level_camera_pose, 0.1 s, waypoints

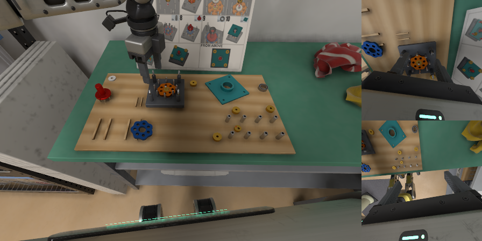R 313 57 237, 0 100 0, 99 0 11, 110. L -87 297 381, 0 100 0, 36 0 93, 65. Base. Head -6 56. Camera 390, 0 83 56, 100 0 0
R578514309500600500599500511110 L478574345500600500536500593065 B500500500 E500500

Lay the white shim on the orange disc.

L456574353500600500530500595040 E498498
